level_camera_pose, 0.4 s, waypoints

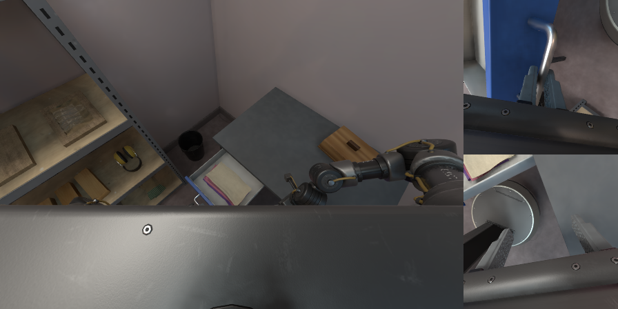R 231 738 148, -10 99 14, 82 0 58, 88. L -159 901 149, 50 70 51, -50 71 -50, 12. Base. Head 0 63. Camera 1620, 0 89 45, 100 0 0
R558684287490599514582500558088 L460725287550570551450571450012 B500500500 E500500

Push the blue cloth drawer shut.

L487725314550571551450571450000
